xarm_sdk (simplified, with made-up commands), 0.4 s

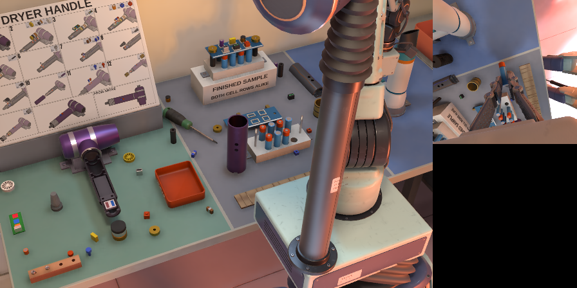R 332 -254 129, 1 7 -100, -100 7 -1, 16. Base. Camera -633 562 1125, 67 -29 -68, -39 -92 0
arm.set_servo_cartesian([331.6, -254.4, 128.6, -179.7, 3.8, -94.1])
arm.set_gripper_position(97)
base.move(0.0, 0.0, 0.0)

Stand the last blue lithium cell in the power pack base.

arm.set_servo_cartesian([341.3, -210.7, 135.3, -179.6, 18.0, -103.4])
arm.set_gripper_position(0)
base.move(-0.1, 0.0, 0.0)
